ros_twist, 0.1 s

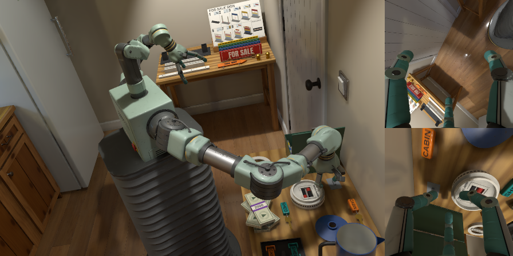R 503 -457 915, 13 15 -98, -78 63 0, 52, tips 0 -34 147, 28 16 147, -31 18 147. L 361 298 1165, 43 -8 -90, -75 -59 -30, 142, tips 0 82 147, 71 -41 147, -71 -41 147. Base. Camera -194 -1194 1940, 25 78 -58, 88 -44 -21

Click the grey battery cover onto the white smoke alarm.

right_twist: {linear: {x: 0.095, y: 0.016, z: -0.076}, angular: {x: 0.11, y: -0.44, z: 0.51}}
right_gripper: {position: 0.030}
right_thumb: {thumb_x: 0.000, thumb_y: 0.035, thumb_z: 0.000}
right_index: {index_x: -0.023, index_y: -0.018, index_z: 0.000}
right_middle: {middle_x: 0.030, middle_y: -0.017, middle_z: 0.000}
left_twist: {linear: {x: 0.000, y: 0.000, z: 0.000}, angular: {x: 0.00, y: 0.00, z: 0.00}}
left_gripper: {position: 0.142}
left_thumb: {thumb_x: 0.000, thumb_y: 0.000, thumb_z: 0.000}
left_index: {index_x: 0.000, index_y: 0.000, index_z: 0.000}
left_middle: {middle_x: 0.000, middle_y: 0.000, middle_z: 0.000}
cmd_vel: {linear: {x: 0.000, y: 0.000}, angular: {z: 0.00}}
